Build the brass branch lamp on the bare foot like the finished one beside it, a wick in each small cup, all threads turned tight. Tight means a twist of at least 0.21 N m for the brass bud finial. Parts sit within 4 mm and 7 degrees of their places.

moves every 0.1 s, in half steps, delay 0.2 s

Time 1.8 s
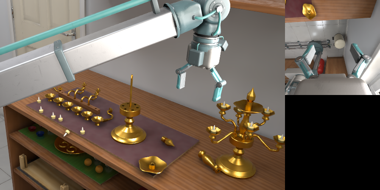C524 R543583442500600500578500437096e521535436

hold
B500505500
B500518500
B500534500
B499544501
B499545501
B500536500
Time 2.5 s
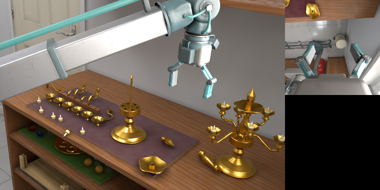C524 R531583452500600500578500437096e511535443

B500521500
hold
hold
hold
hold
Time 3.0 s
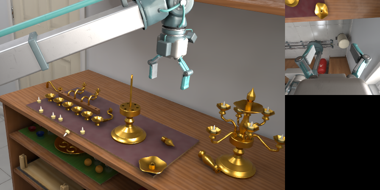C524 R525583456500600500578500437096e503535450

hold
hold
hold
hold
R483512531
R466526563500500500460
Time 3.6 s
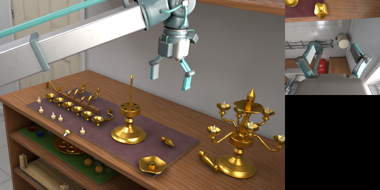C524 R526583456500600500578500437096e503535450

R447542598500500500460
R436548618500500500460
R432554626
R430554630500498500460
R428554628500498500460
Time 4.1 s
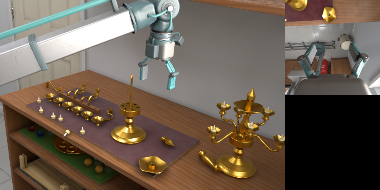C524 R514592477500600500578500437079e493543468

R428552628500498500468
R430554630
R430554630
R431554629
R430554627
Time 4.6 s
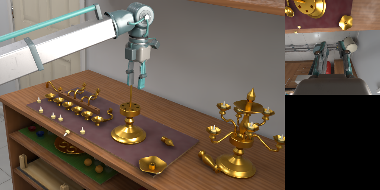C524 R499604506500600499578499438034e478554495

R430556627503498500500
R428554628
R430556630
R430554630
R431556629
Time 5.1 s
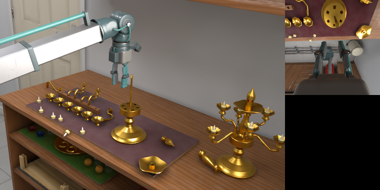C524 R481618538500600500579500439034e464565520

R430556627500498500500
R430556627
R428556628
R430558627
R431558629
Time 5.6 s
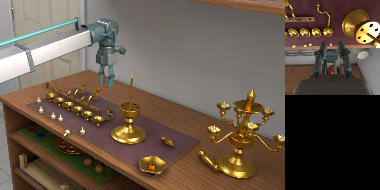C524 R467629564500600499579499439034e450576546

R432562626
R434560622501498502500
R445556599
R459548575
R477530540
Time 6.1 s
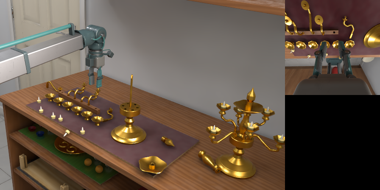C524 R452643592500600500580500440034e438588572

R490514517
hold
hold
R501526502499502498500
R500554503499506498500
R500574503
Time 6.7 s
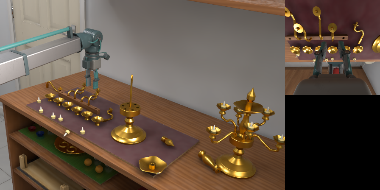C524 R449647597500600500580500440034e436593577

R501576502
R500560500
R500540500
R500520500
hold
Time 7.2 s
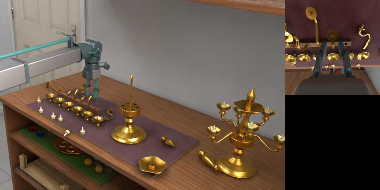C524 R450661598500600499578499438034e435606577

hold
R500500500500500500466
hold
hold
hold
hold
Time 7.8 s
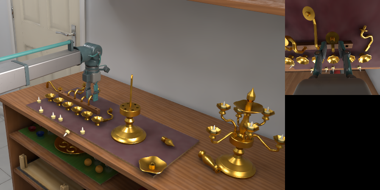C524 R449663598500600499578499438027e435606577

hold
hold
hold
hold
hold
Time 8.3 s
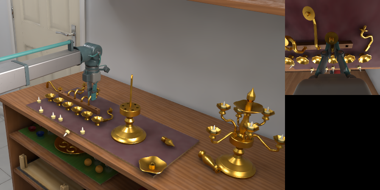C524 R449663598500600499578499438007e435606577

hold
hold
hold
hold
R500478500
R500456500
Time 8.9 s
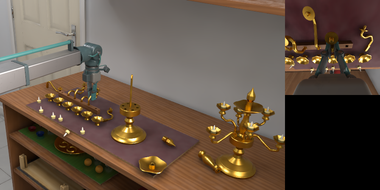C524 R449663598500600499578499438007e435606577

R503430498
R507420493
R526406477
R547398460502500499500
R572402440
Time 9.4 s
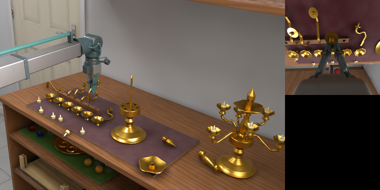C524 R451649596500600499578499438007e437593576

R587414425502502499500
R595426419
R600434416
R601438415502502499500
R603440413
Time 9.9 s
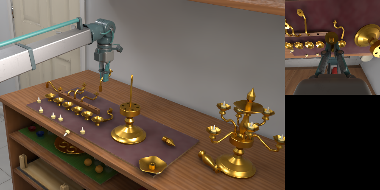C524 R470629580501600501578500437007e453576561

R600440413
R601438415502502499500
R600438416
R596438418
R583448430
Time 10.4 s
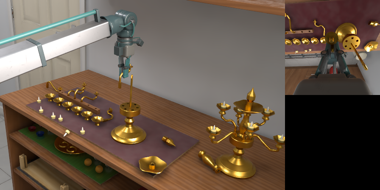C524 R495614559501600502577500436007e474564543

R564462445
R537480469
hold
hold
hold
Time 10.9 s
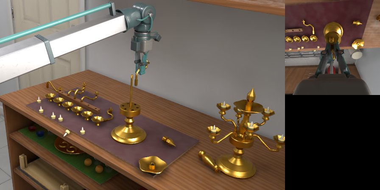C524 R506608550501600502577500436007e486557533

R500530500501500502500
R500560497501500504500
R502588499
R502592499
R500578500
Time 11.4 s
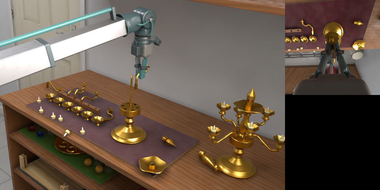C524 R506617549500600502577502436007e487565533

R499560498
R500542500
R500534500
R500532500
R499532498
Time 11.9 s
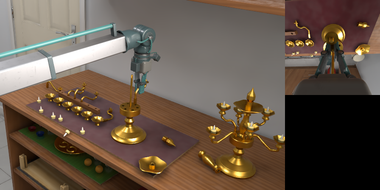C524 R506630550500600502577502436007e486577533

R499520498
hold
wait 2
R500500500500500500521
hold
hold
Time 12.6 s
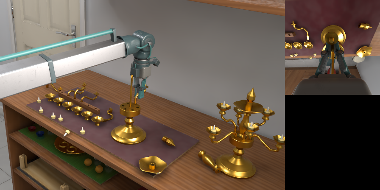C524 R506634549500600503577502436007e486581533

R500500500
hold
hold
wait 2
R500472500
R498442501498500501506
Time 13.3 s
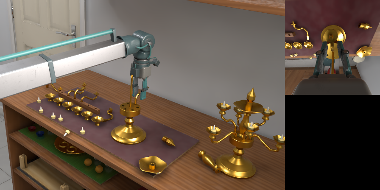C524 R506634549500600503577502436028e486581533

R492420506
R483420514498498501500
R465450530
R443484547497500502500
R421520565495500503500
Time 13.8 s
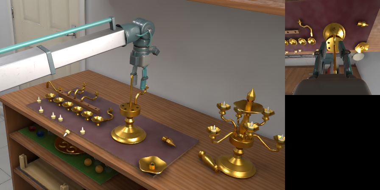C524 R502620553499600502577502437034e484568535

R407542577495500503500
R400554584495500503500
R399558585
R399560585497498502500
R398562584495498503500
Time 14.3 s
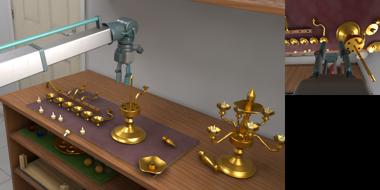C524 R483628569497600498577501437034e467575552

R399562583
R399562583495500503500
R399562583495500503500
R399562583495500503500
R401564582497498502500
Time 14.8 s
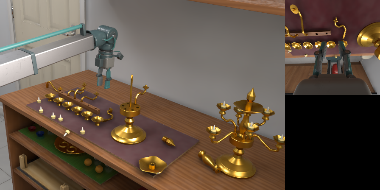C524 R460642588495600494578500437034e448588571

R406564578497498502500
R422556567
R441546548
R469528526
R485512510
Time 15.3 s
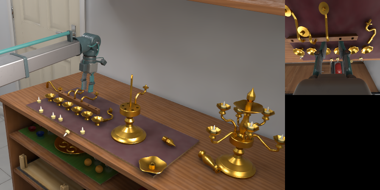C524 R440656604494599492578500438034e431600587

hold
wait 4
R502500499
hold
hold
hold
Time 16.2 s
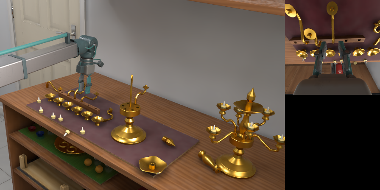C524 R439657605494599492578500438034e430602588

R502526499
R503550498
R502556499
R502540499
hold
hold
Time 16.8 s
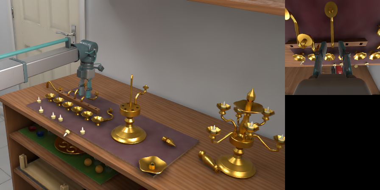C524 R440665605494599492578500438034e430609588

R500502500
R500502500500500500466
hold
R500500500
hold
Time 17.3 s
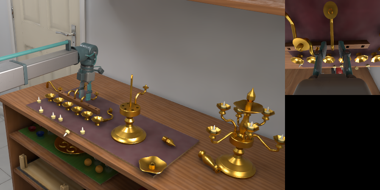C524 R439666604494599492578500438031e430610588

hold
hold
hold
hold
hold
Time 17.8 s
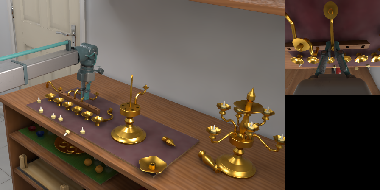C524 R440666605494599492578500438007e430610588

hold
R500478500
R500454500
R504428499
R510414498
R536400492500504500500
R560390485500512500500
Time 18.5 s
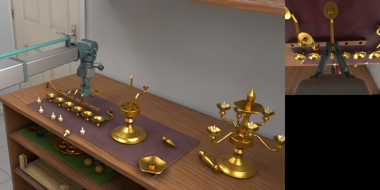C524 R440658604494599492578500438007e431600588

R585390475499524498500
R600398465500534497500
R609410453500542497500
R613418445502546499500
R613430435502546499500
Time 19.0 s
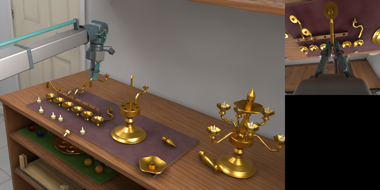C524 R456635599493600493568499426007e448579582

R612438427500546497500
R610446416500546497500
R605452409500548497500
R601458400502548499500
R595464392502546499500
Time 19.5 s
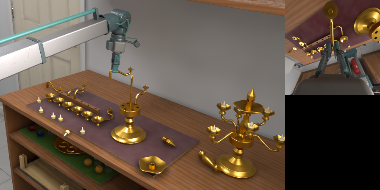C524 R481620583493600496537499407007e471566565

R588472385500546500500
R581478378500546500500
R572486372500544500500
R562492372500540500500
R544502389500530500500
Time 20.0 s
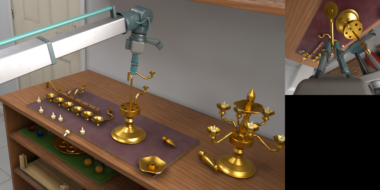C524 R502613558492600500501500400007e489561539

R530508413500518500500
R513510449
hold
hold
hold
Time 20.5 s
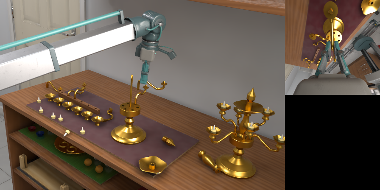C524 R510614538492600502483500401007e494562523

hold
hold
R503528500497500500500
R503556500494500499500
R503582500
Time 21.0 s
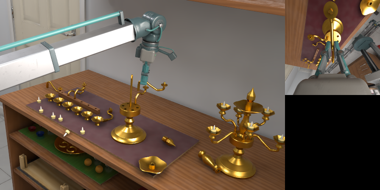C524 R510615537492600501483500401007e494563523

R501584502
R500570500
R500550500
R500538500
R499530498
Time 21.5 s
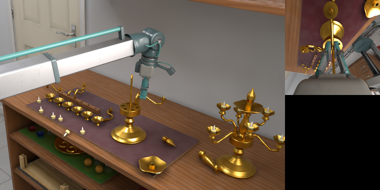C524 R510631538492600499483498401007e494578524

R499530498
R500530500
R500520500
hold
hold
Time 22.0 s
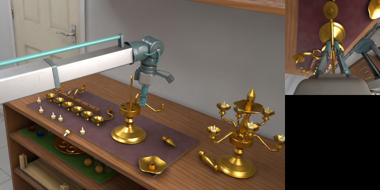C524 R510638538492600499483498401007e494584524

hold
R500500500500500500520
hold
hold
hold
hold
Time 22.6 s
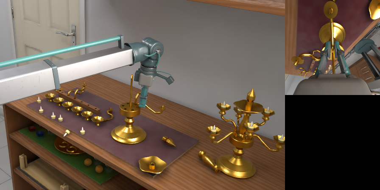C524 R510638538492600499483498401019e494584524

hold
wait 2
R501466502
R501430504500496500506
R501388516502488499500
R497372531502478499500
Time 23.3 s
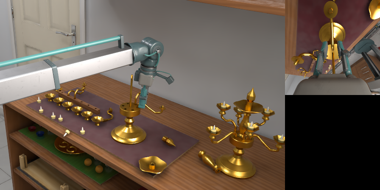C524 R510633538492600499484498401028e494579524

R484382557503470498500
R467412579502468496500
R441454600502464496500
R418488613502462499500
R402516615502462499500
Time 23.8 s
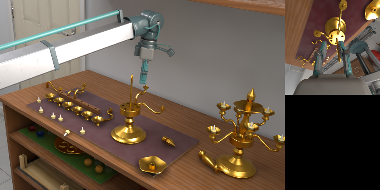C524 R506611549494600500502500400034e489559536

R395534612502462499500
R391544606503462498500
R387550601503460498500
R386552595503460498500
R386556592500460497500
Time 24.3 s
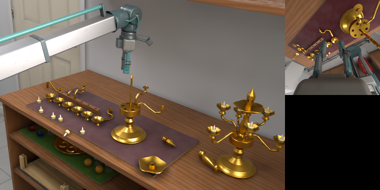C524 R484616574496600499532501405034e467565559

R384560589500462497500
R383562587502462499500
R381562585503460498500
R382564582502460499500
R382566580500464497500
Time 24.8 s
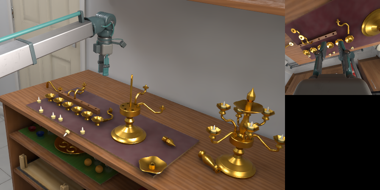C524 R458629595498600499559501420034e442577577

R385564573500468497500
R403560560502478499500
R426550544500488500500
R460532526
R482514510500498500500
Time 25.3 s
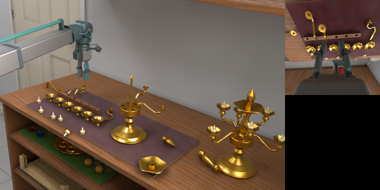C524 R433643611500600500577500437034e420590590

hold
hold
hold
R502528499
R502554499
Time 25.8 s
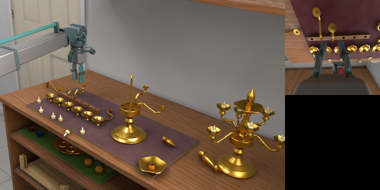C524 R430646613500600500578499438034e418591591

R502576499
R500578500
R500562500
R500540500
R500520500
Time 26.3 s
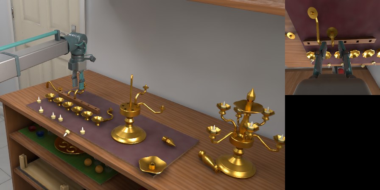C524 R430659613500600499578500438034e418604591

hold
hold
R500500500500498500466
hold
hold
hold
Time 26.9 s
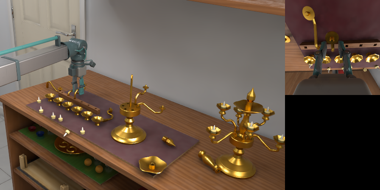C524 R430663613500600500579500438034e418606591

hold
hold
hold
hold
hold
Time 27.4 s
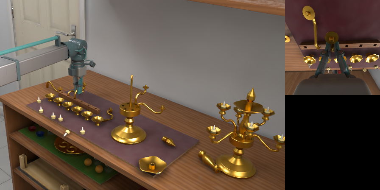C524 R430663613500600500579499438007e418606591

hold
R500478500
R500454500
R500428497
R501416487500502500500
R508404463500506500500
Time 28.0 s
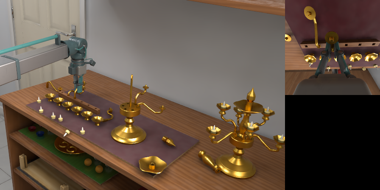C524 R430658613500600500579500438007e418600591

R516394433500514500500
R525402402500534500500
R534418384500556500500
R541434374500574500500
R549446371500580500500
